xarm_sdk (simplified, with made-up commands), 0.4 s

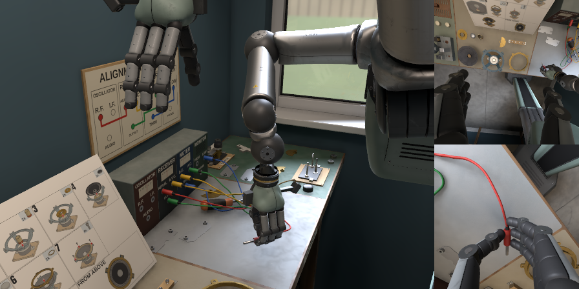R 330 -38 59, 0 0 -100, -74 67 0, 7, tips 0 -11 144, 23 9 146, 0 14 147, -23 12 146. L 402 273 494, 0 0 -100, 0 -100 0, 126, tips 0 76 145, 23 -74 147, 0 -74 147, -23 -74 147. Base. Camera 139 767 622, 34 -87 -37, -93 -36 0
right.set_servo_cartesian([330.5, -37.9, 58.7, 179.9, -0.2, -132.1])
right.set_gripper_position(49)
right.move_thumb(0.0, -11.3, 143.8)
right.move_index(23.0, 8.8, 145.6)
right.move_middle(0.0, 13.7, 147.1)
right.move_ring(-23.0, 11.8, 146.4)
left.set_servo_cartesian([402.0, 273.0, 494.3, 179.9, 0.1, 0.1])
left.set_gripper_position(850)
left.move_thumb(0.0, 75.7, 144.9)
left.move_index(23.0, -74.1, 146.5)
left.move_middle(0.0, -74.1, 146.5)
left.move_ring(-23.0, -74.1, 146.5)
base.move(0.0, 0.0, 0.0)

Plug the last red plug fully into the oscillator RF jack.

right.set_servo_cartesian([410.6, -14.2, 109.3, 179.9, -0.3, -150.4])
right.set_gripper_position(0)
right.move_thumb(0.0, 6.4, 134.8)
right.move_index(23.0, 0.6, 142.0)
right.move_middle(0.0, 0.7, 142.5)
right.move_ring(-23.0, 1.3, 142.3)
left.set_servo_cartesian([402.1, 273.1, 494.2, 180.0, 0.2, 0.1])
base.move(0.2, 0.1, 0.0)
